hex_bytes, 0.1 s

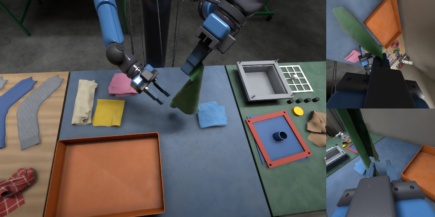R 31 484 248, 75 34 -56, -59 0 -80, 32. L 83 310 246, -50 77 -40, -51 -63 -59, 6. Base. Camera 704, 5 92 39, 100 -6 0

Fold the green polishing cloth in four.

800800800800800800A9C800800800800800800F37800800800
